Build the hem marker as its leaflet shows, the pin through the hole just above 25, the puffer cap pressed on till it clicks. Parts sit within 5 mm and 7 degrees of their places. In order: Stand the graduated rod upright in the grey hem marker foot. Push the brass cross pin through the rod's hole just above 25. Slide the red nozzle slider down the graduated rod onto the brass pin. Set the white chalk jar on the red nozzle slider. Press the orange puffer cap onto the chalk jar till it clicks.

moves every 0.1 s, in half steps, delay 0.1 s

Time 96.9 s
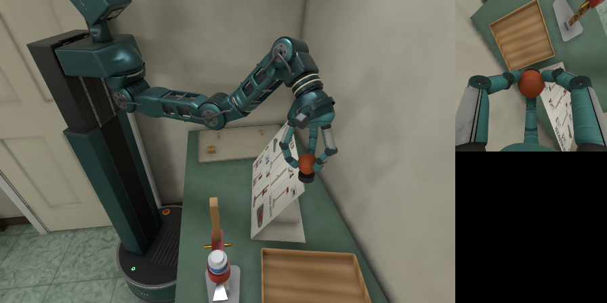C537 R541591357502597474447523582038t500473652i524514652m476514652e489585411

R430484413500522498500
R424494416502522500500
R419502421502524502500
R416510424504524501500
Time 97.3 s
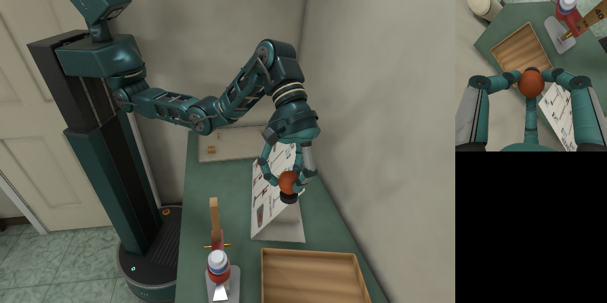C537 R526589340499597474461523589038t500473652i524514652m476514652e482582401

R413516431507524503500
R410526436509524504500
R409532442511524506500
R409536448513524505500
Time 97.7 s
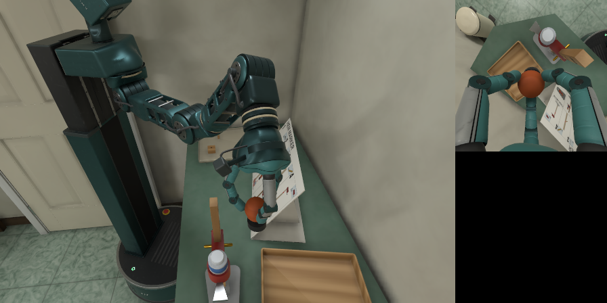C537 R508593326493598480477518596038t500473652i524514652m476514652e474582391

R415536457513524505500
R432530468511518504500
R455520479507512503500
R477510491
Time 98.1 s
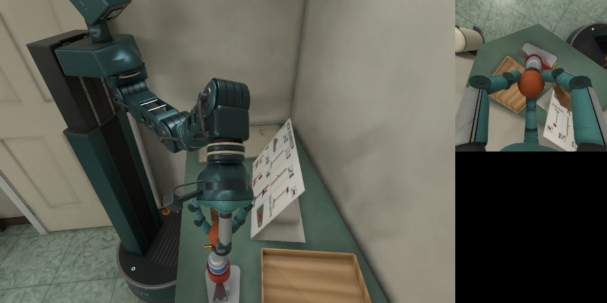C537 R492599318488599490490509599038t500473652i524514652m476514652e466584383

hold
hold
R500498502
hold
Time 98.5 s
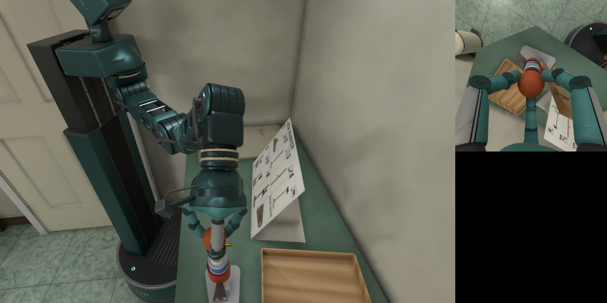C537 R490600317488599491492508599038t500473652i524514652m476514652e464584382

hold
R500508500500500502500i481490491
R500516502
R502520502499500504500i481490491
